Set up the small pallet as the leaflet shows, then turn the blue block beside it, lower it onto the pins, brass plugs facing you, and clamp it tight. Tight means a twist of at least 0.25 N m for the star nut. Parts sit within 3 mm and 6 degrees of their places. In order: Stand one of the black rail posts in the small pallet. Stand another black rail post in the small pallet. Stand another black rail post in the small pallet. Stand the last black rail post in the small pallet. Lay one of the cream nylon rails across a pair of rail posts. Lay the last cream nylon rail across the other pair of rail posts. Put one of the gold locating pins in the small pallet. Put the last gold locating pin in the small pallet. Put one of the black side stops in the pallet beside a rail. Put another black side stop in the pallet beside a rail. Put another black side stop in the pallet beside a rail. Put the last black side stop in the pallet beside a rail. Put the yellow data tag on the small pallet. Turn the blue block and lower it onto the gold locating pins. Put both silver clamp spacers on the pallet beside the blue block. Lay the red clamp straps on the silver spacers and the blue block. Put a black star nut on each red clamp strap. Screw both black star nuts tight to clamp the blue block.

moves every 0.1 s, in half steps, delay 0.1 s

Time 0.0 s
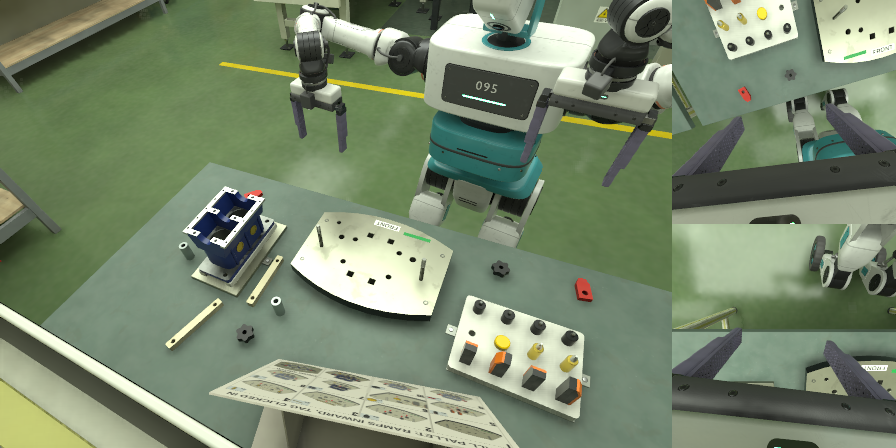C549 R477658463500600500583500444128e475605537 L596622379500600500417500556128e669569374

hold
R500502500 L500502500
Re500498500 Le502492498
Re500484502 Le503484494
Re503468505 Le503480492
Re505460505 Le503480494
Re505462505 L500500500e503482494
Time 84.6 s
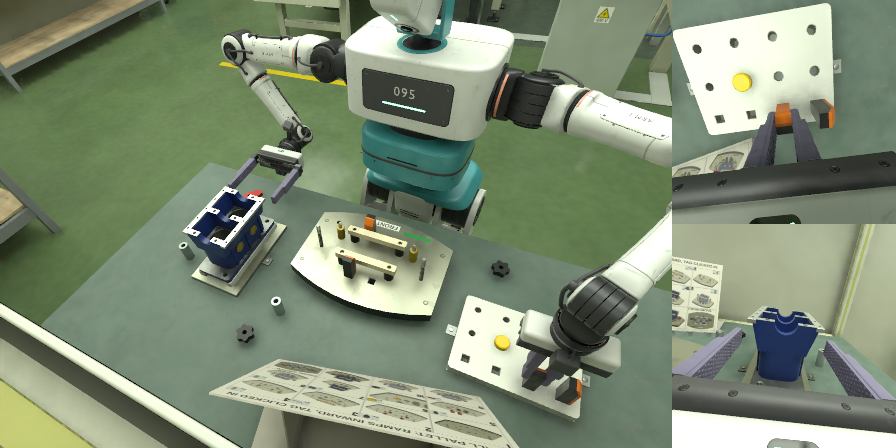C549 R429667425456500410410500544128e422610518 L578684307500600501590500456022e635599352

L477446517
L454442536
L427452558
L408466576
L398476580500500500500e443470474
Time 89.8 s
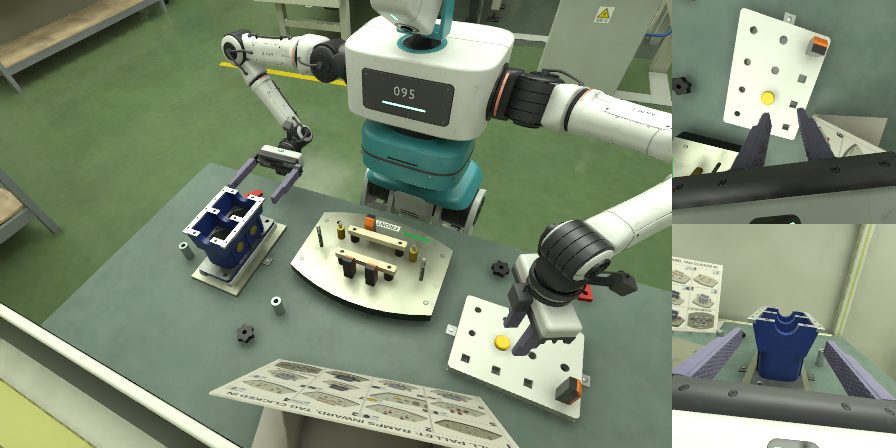C549 R429667425456500410410500544128e422610518 L570668317499600501494501400041e634596353

L595512427498552500500
L579518439498544498500
L552522459498528498500
L525518479498514498500
L509508493498506498500
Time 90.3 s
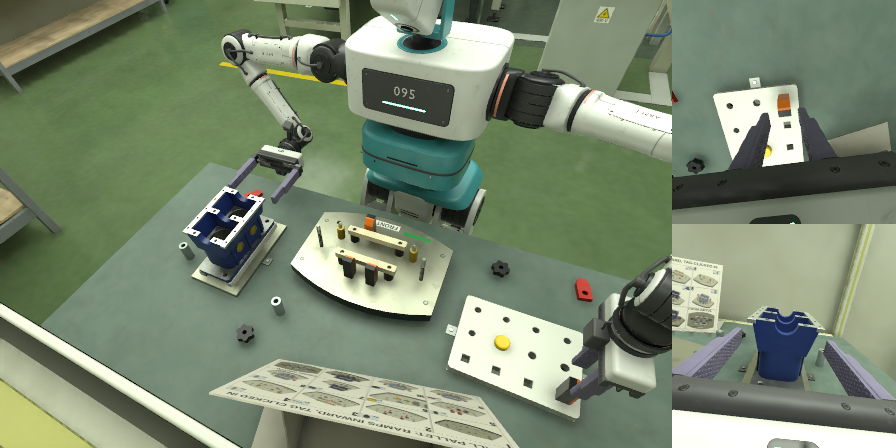C549 R429667425456500410410500544128e422610518 L591672301499600501458500409044e641600357

hold
hold
hold
hold
L500510500
L500524500e496498497
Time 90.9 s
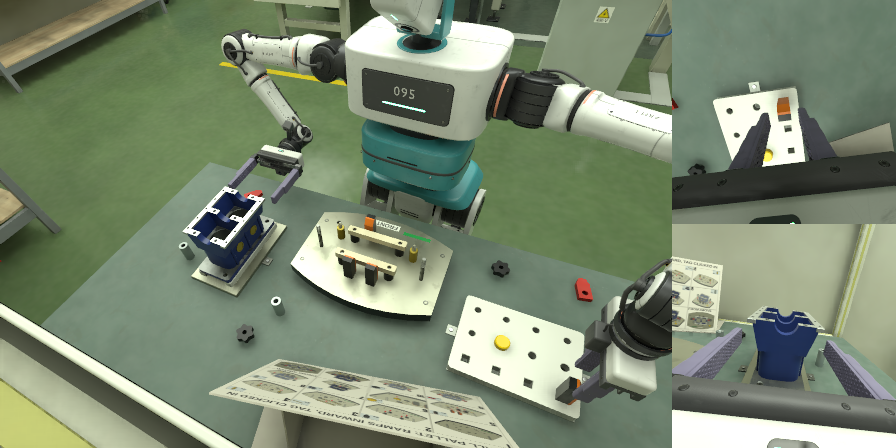C549 R429667425456500410410500544128e422610518 L591673301500600500456500410044e641601357

L500538500e496498497
L498546500500500502500
L500542500
L502528500500500500460
L500512500500500500460
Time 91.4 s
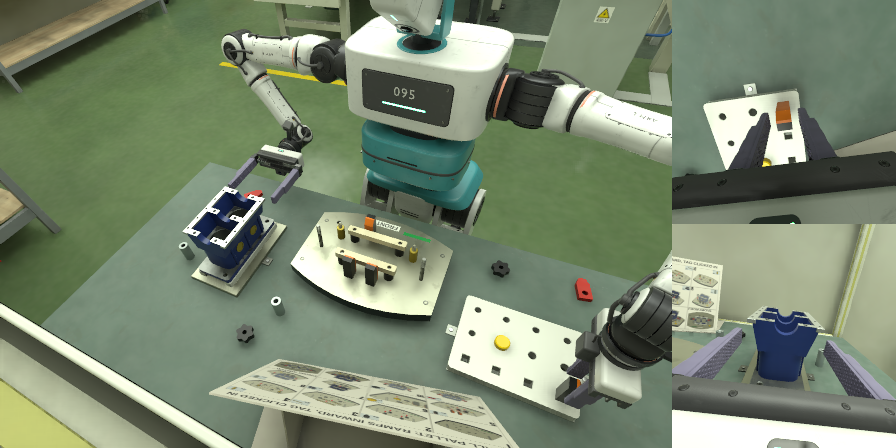C549 R429667425456500410410500544128e422610518 L591683301500600500456500410044e640601356

L500504500500500500460
hold
L500500500500500500460
L500500500500500500479
L500498500
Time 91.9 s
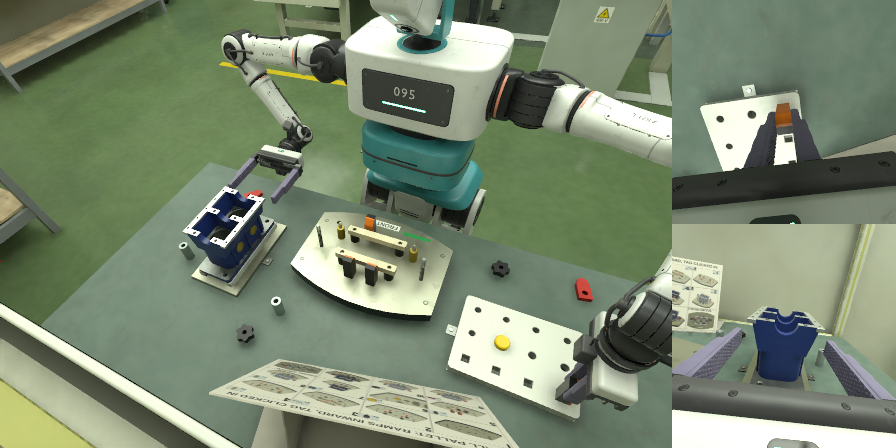C549 R429667425456500410410500544128e422610518 L591684301500600500456500410022e640602356

L500482500
L498464502
L488444512500506500500
L478432529500514500500
L456436556500528500500
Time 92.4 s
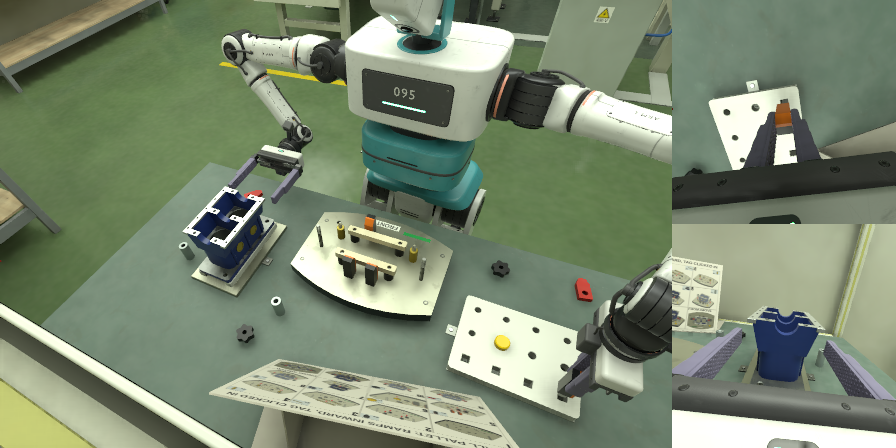C549 R429667425456500410410500544128e422610518 L589676302500600500453500412022e641601357

L436450582500538500500
L428460595500544500500
L427466599502546500500e491480495
L425468598502548500500
L425470598502548500500
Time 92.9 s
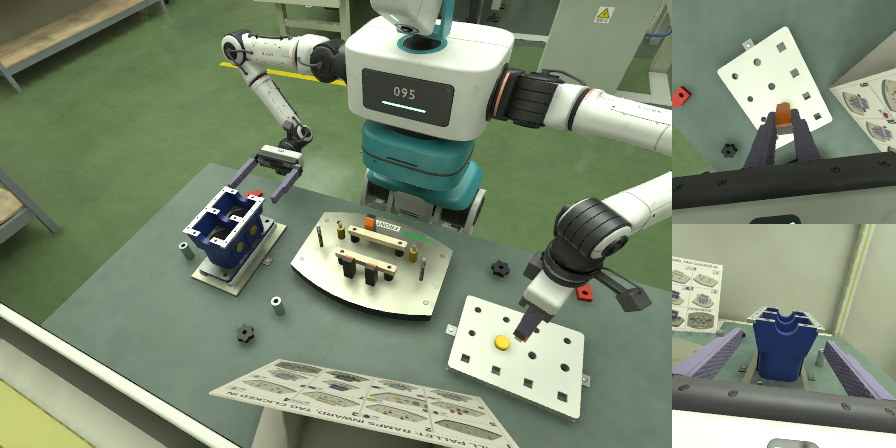C549 R429667425456500410410500544128e422610518 L572663326500600499424499435022e641597357

L425470598502548500500
L423470598502546500500
L423470598502546500500e435458471
L423470600502548500500e425454471
L423470600502548500500e413452473
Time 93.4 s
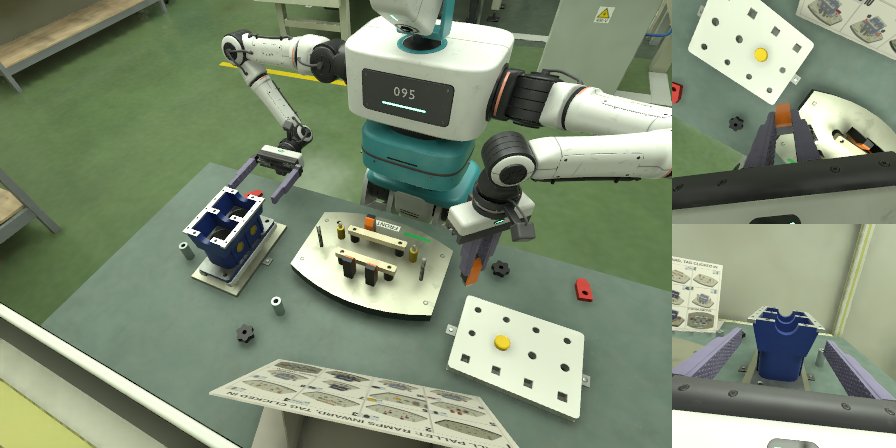C549 R429667425456500410410500544128e422610518 L552655353500600499403500475022e628589350

L423470600502546500500e406454477
L423470600502546500500e395456483
L421472600504548503500e388456494
L421476600504548503500e382462503
L424484596502546500500e379470511
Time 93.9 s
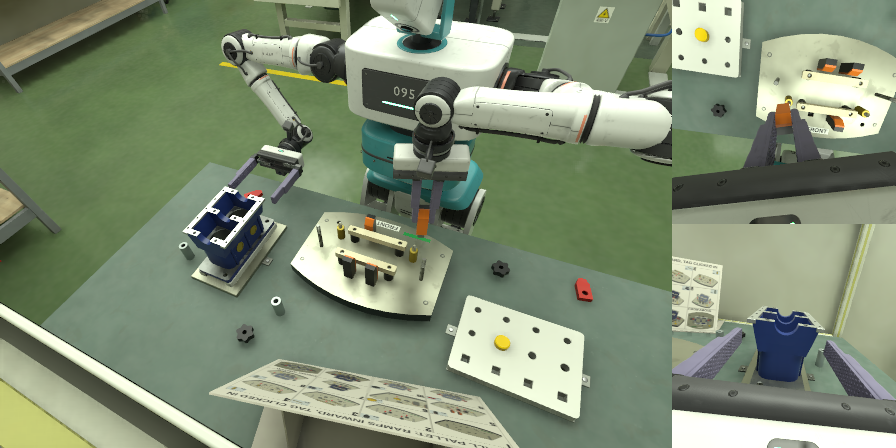C549 R429667425456500410410500544128e422610518 L531648380500600499402500520022e601576346

L440520578502536500500e396492509
L458560557502526502500e419516503
L478594529502514502500e445538492
L491608509e462552486
L498588502e477544489
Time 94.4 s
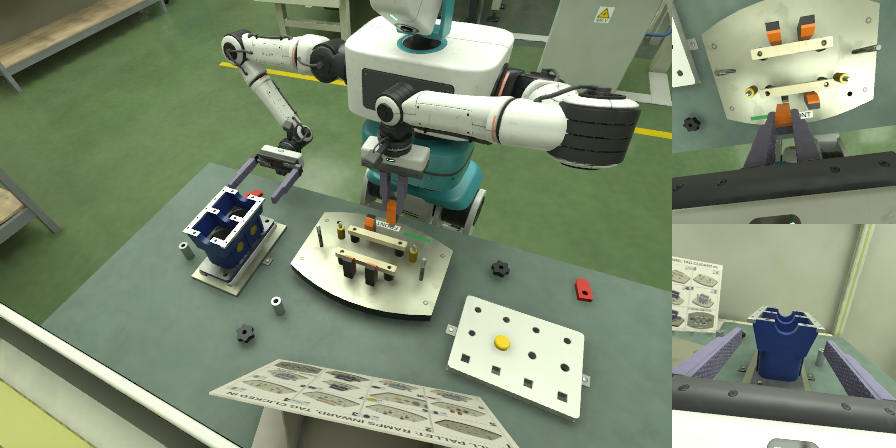C549 R429667425456500410410500544128e422610518 L520658395500600499410501544022e575576347

L500558500e485528494
L500528502e492514497
Le498506498
hold
hold
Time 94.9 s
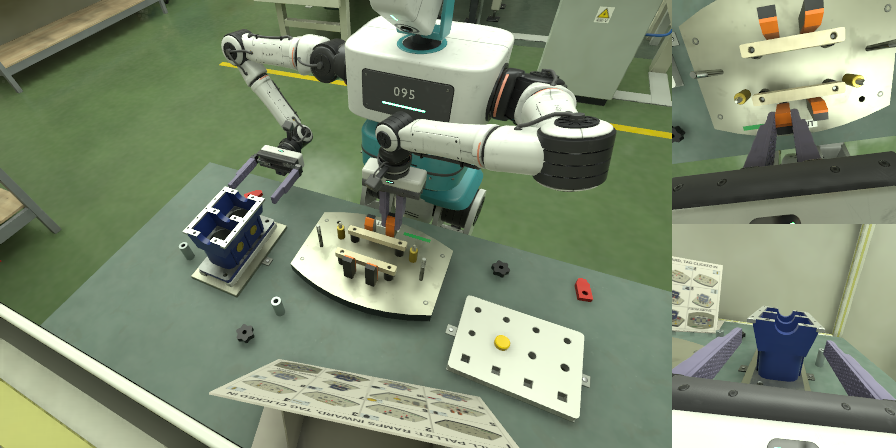C549 R429667425456500410410500544128e422610518 L519673395500600500410500544022e571583345

L500506498
L499512496
L498520498
L500524500
L500520500
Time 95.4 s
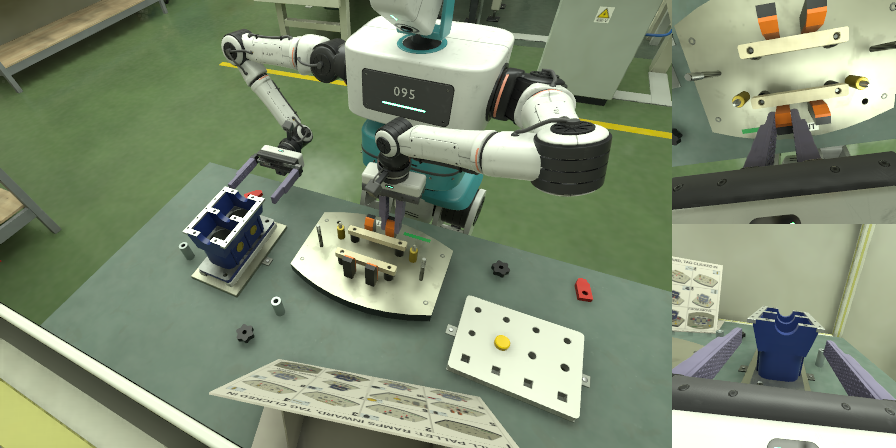C549 R429667425456500410410500544128e422610518 L519676395500600500410500544022e571585345

L500514500
L500508500
hold
hold
L500502500500500500513
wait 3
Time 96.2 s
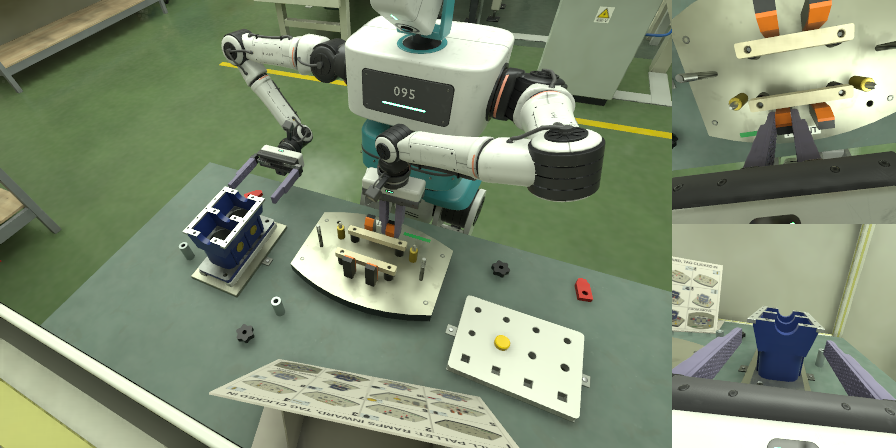C549 R429667425456500410410500544128e422610518 L519679395500600500410500544022e570587344

hold
hold
L500486500
L500466500e509474505
L510446487500494500500
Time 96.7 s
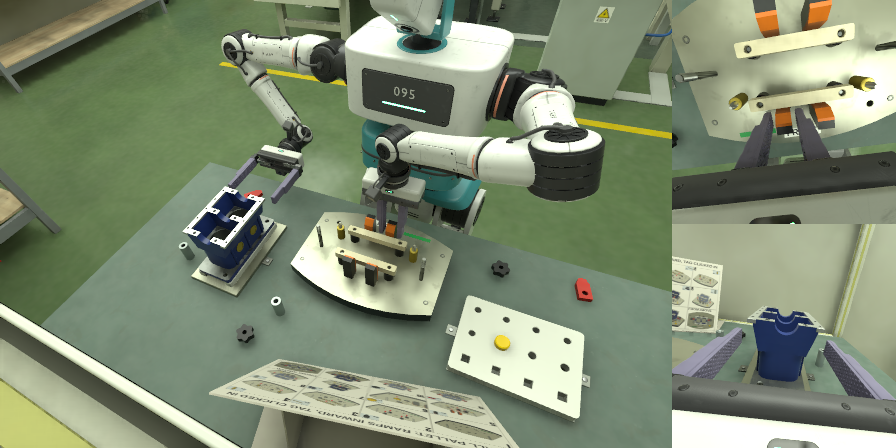C549 R429667425456500410410500544128e422610518 L519678395500600500410500544035e570587344

L530434462500486500500
L552442433500478500509
L570468409500470500500
L579488396500466498511e639514500
L582498392500464498500e638522512
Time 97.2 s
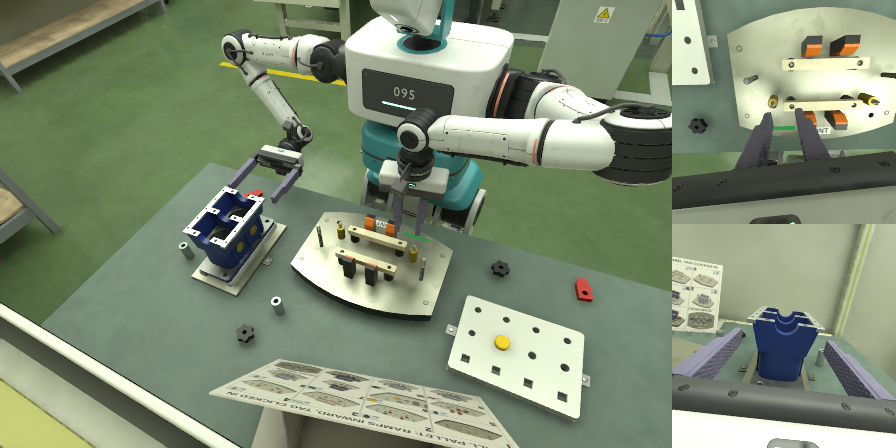C549 R429667425457500410410500543128e422610518 L529664381499600500404499529035e593581343

L584500391500464498512e628530522
L584502391498464498500e615534530
L582504390498464498503e598534534
L582504390498464498500e582532536
L582508390498464498500e564530533
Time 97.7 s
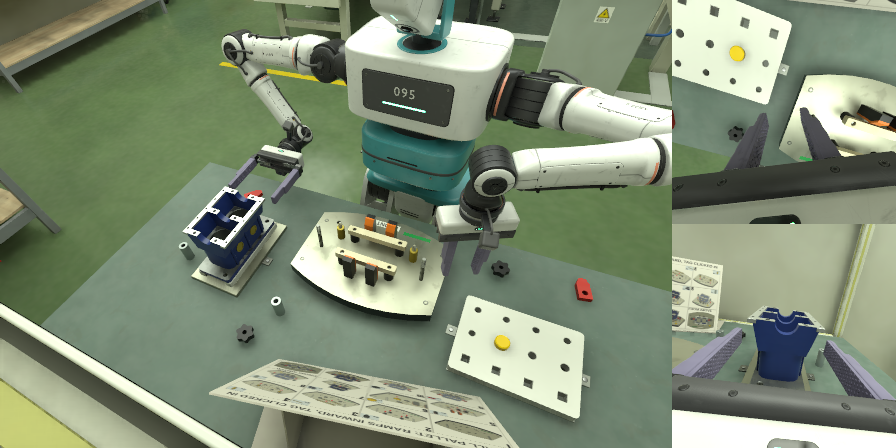C549 R429667425457500410410500543128e422610518 L552664352499600501400499495050e628590350

L584514391498464498500e548528529
L567544413498472498500
L537588451498484498500
L515604480
L503582492
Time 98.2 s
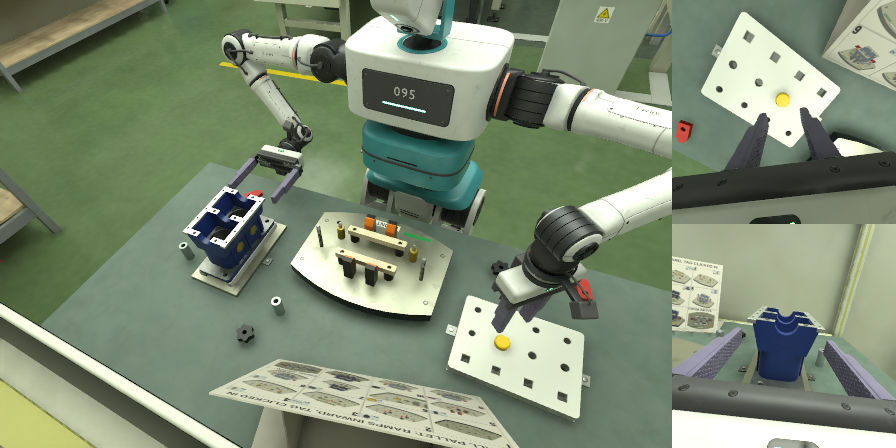C549 R429667425456500410410500544128e422610518 L570675328499600502405500468050e639598356

L500548498
L500520500
hold
hold
hold
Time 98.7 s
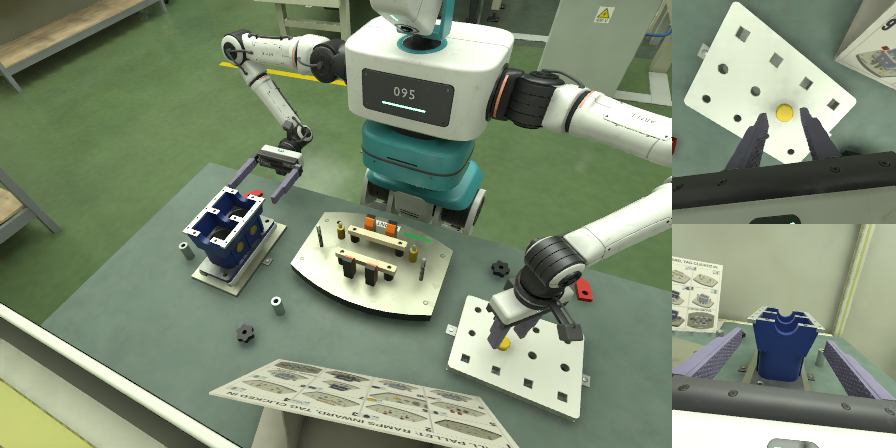C549 R429667425456500410410500544128e422610518 L571687327500600501405500468050e638601355

L498512500
L498526500500498500500
L500530500
L500528500498500500460
L500516500498500500460
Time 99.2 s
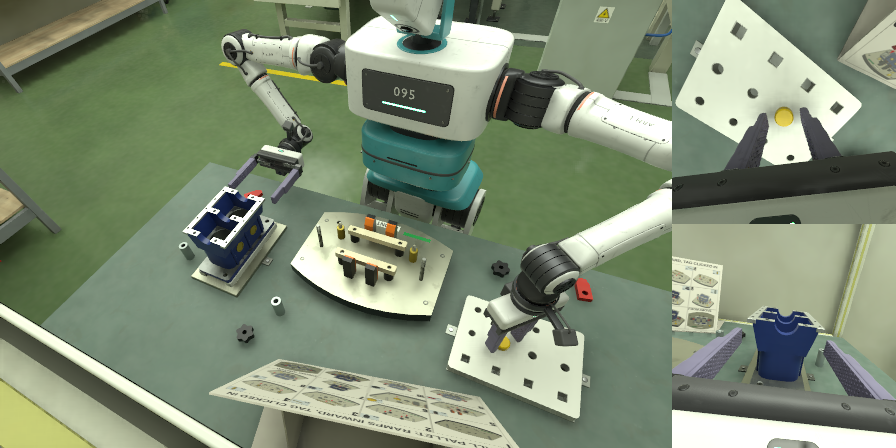C549 R429667425456500410410500544128e422610518 L571692327500600500406500467050e637602354

L498504500500500500460
hold
hold
hold
hold
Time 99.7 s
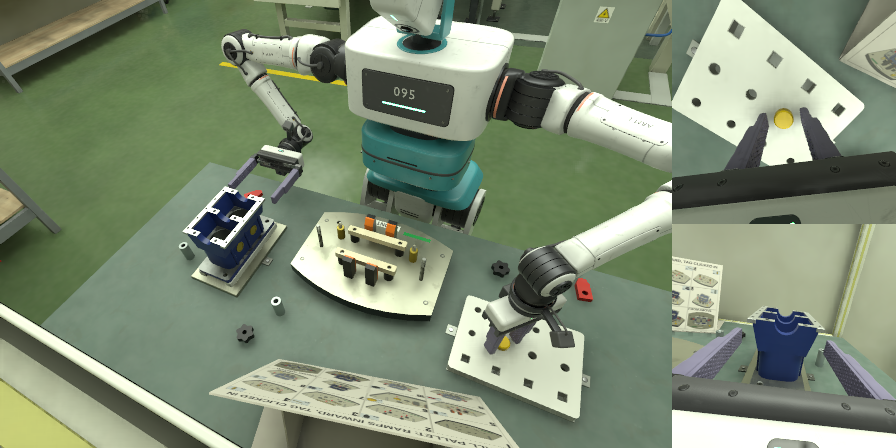C549 R429667425456500410410500544128e422610518 L570693327500600500406500467040e637603353

L500500500500500500471
L500498500
L500482500
L500460500e509484507
L500434500e511480510
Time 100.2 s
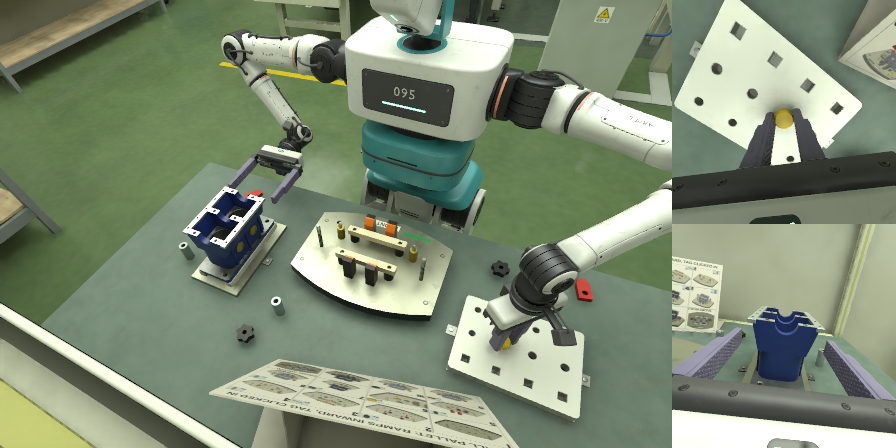C549 R429667425456500410410500544128e422610518 L570690327500600500406500467028e637602354

L500412502e509480509
L495392505e509474509
L486386514
L455418546
L424458578
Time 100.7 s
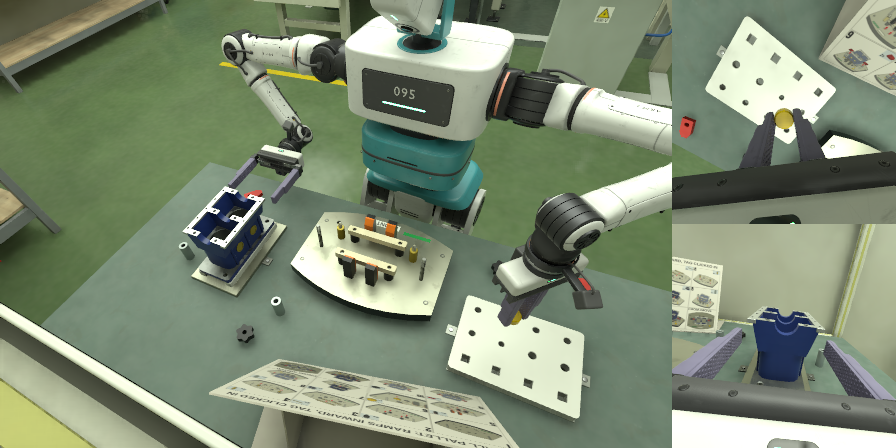C549 R429667425456500410410500544128e422610518 L568664330499600500406499467028e639596356

L410484592e434464464
L406496596e422460465
L406502596e408460467
L406504596e397464469
L404504595e386468476
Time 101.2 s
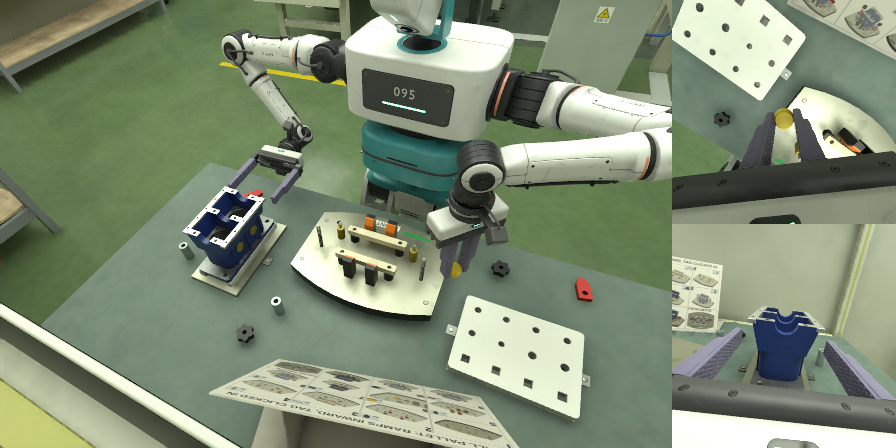C549 R429667425456500410410500544128e422610518 L546661352501600499406501467028e620585347

L405504598e375470486
L405504598e371474496
L404502595e370478508
L404504595e368484522
L403504597e370490532
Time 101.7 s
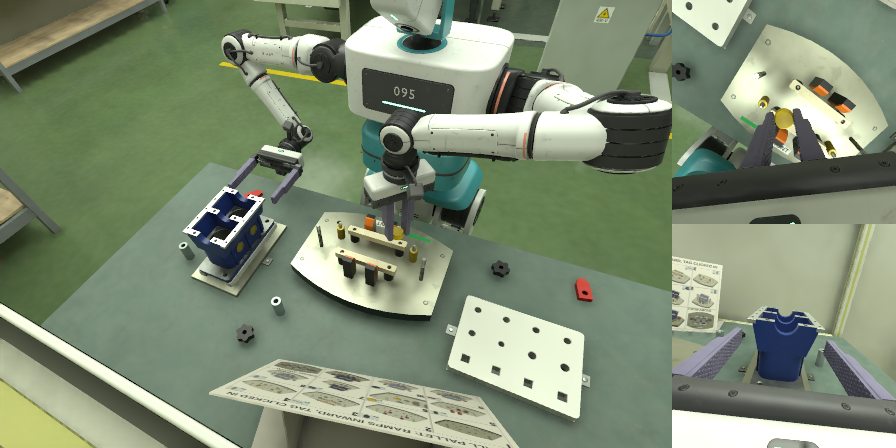C549 R429667425456500410410500544128e422610518 L520661378501600499406501467028e584577345

L403504597e375496543
L403506597e379500554
L403512597
L408524590
L437562562
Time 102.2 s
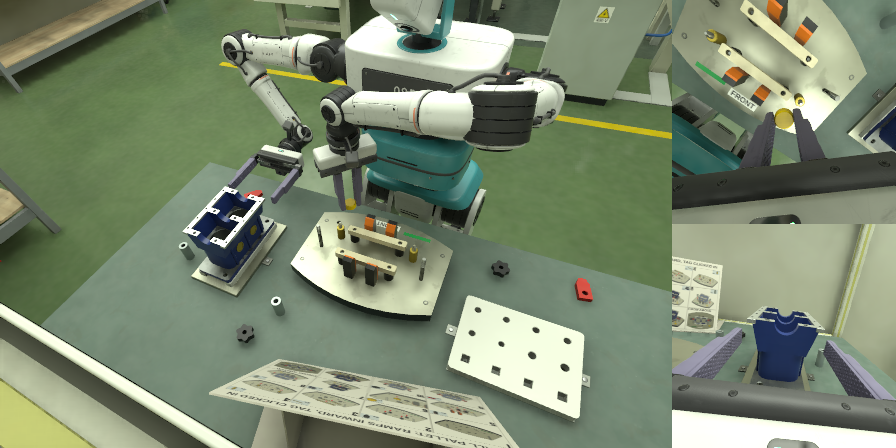C549 R429667425456500410410500544128e422610518 L492664407502600500406501467028e550576359

L467594532
L486588510
L493562503
L498532500
L500510500
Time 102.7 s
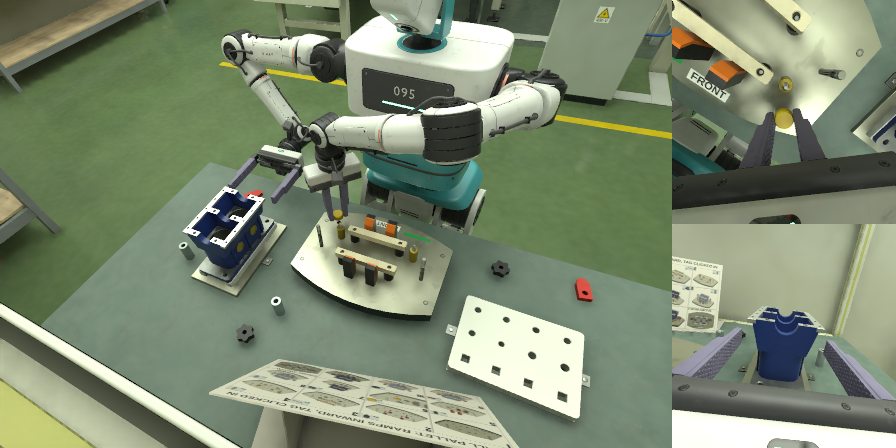C549 R429667425456500410410500544128e422610518 L486683414500600500406500467028e536587366

hold
hold
R492500487 L500508500
R484500471 L500518500
R475500450 L500524500
R467500431 L500526500
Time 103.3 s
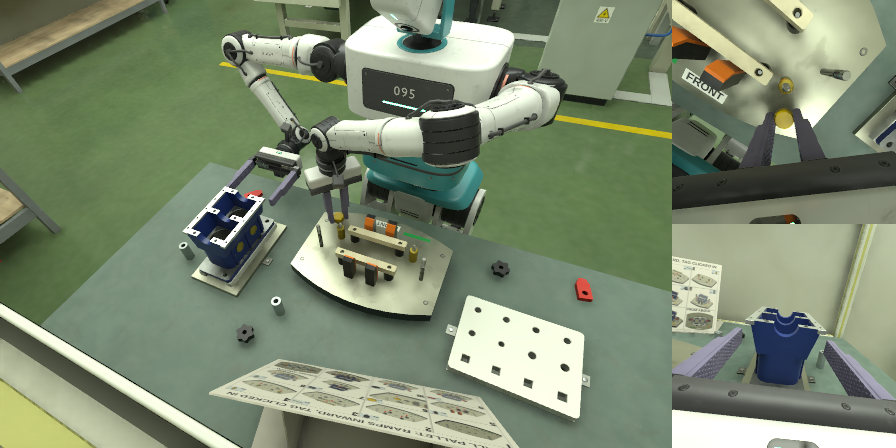C549 R427667422456500410410500544128e421611518 L486685414500600500406500467028e536588366

R463500420 L500524500
R461500420 L500520500
R462500426 L500520498
R467500435
R475500450 L500518498
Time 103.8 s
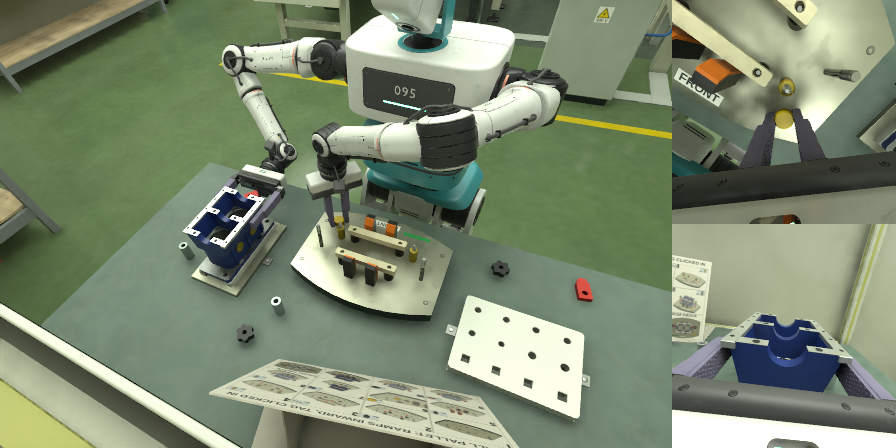C549 R417667401456499410410500544128e420619513 L486688414500600500406500467029e535590366

R482500467
R490500482
hold
R498502500
hold
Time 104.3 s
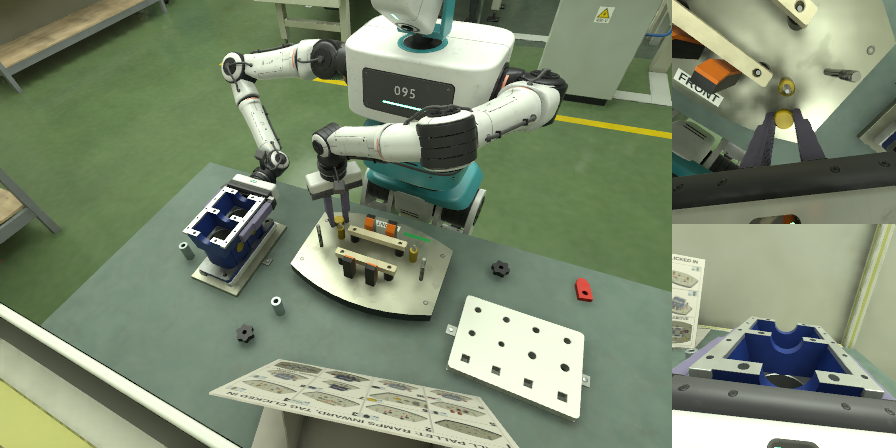C549 R414666393456500410410500544128e419623510 L486688414500600500406500467028e535590366

hold
hold
hold
R496502499
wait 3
L500512498
L500506498
L500500498
L500496498
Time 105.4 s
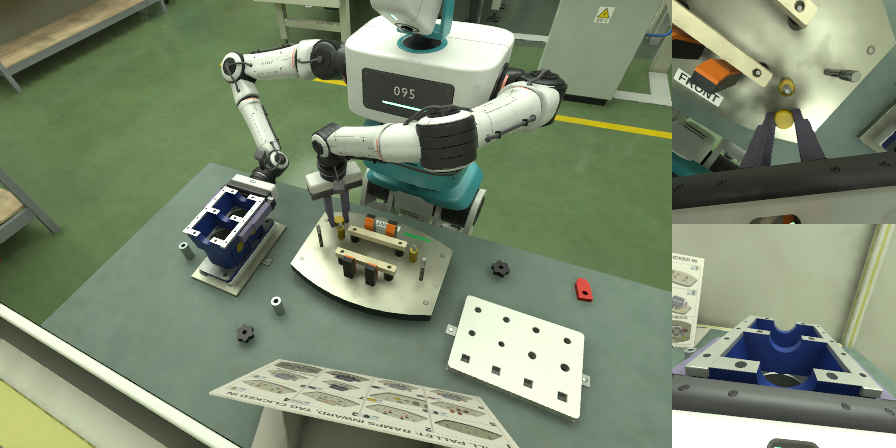C549 R413667393456500410410500544128e419623510 L486688414500600500406500467028e535590366

L500494498
hold
hold
L500500500
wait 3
R500502500500500500460 L500500500500500500514
R500500500500500500460
R500500500500500500460
R500500500500500500460
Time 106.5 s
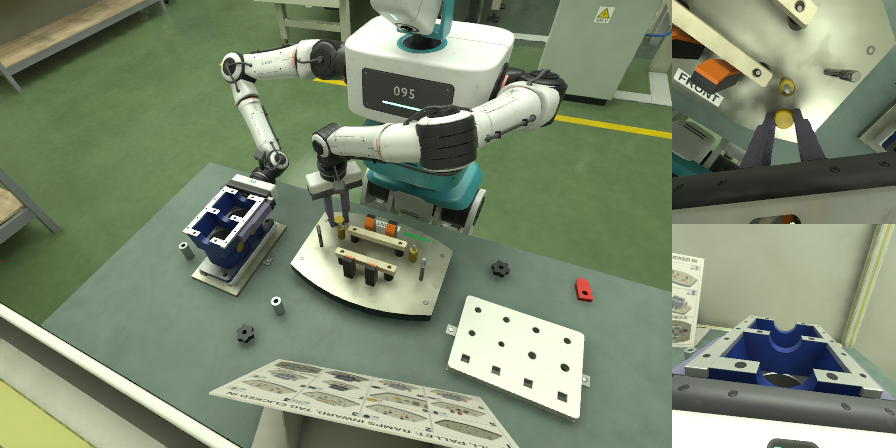C549 R413667393456500410410500544115e419623510 L486688414500600500406500467028e535590366

R498500502500502500490
R498500500500502500490
R500498500500500500490 L500492500
R500488502 L500470500
R500476500 L502444498
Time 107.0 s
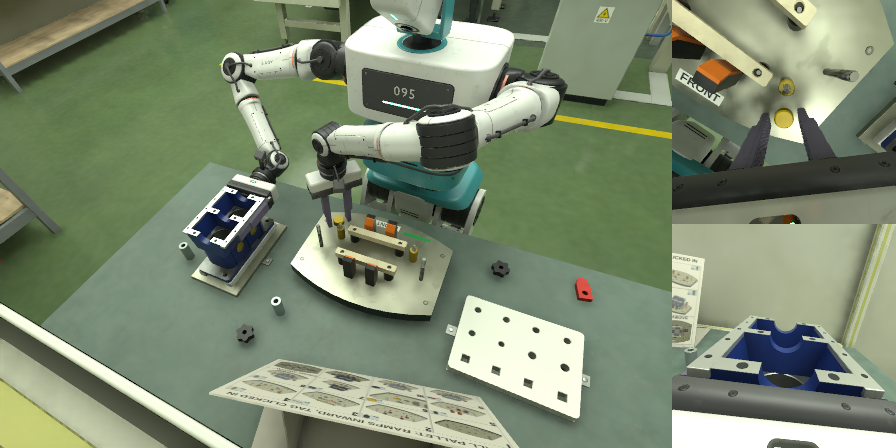C549 R413667393456500410410500544109e419623510 L486687414500600500406500467042e535590366

R503458494 L507418495
R510434485 L518414484
R522410471 L546438460
R532400456495496503500 L569464439500500500504
R542410445495494503500 L579480430
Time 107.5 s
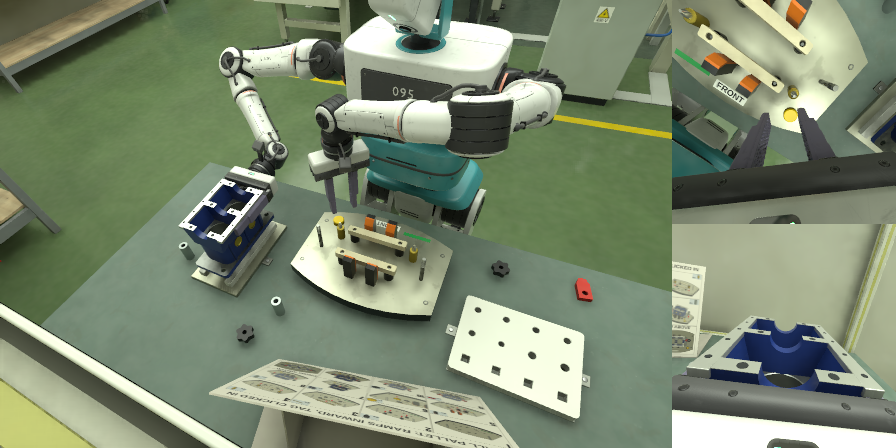C549 R416657389456503410410500544109e419619511 L492668407500600500406500467042e544580361

R549424438495490503500 L579490430500500500505
R560438436494484501500 L579494428e595494459
R565444439496480501500 L579496428e600494466
R577452442498474502500 L581496431
R582458451496470501500 L581496431
